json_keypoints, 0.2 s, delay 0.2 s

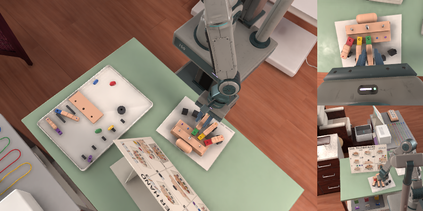R 372 225 921, 33 4 -94, 11 -99 0, 23. Base. Camera 797 329 1904, -33 -24 -91, -71 70 7
{"arm": {"points": [332.6, 220.8, 1034.4, 369.9, 246.7, 921.3, 374.5, 203.7, 921.2]}, "base": [0.0, 0.0, 0.000]}

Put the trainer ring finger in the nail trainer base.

{"arm": {"points": [399.1, 158.9, 1055.5, 438.2, 177.7, 941.5, 434.0, 134.6, 941.2]}}
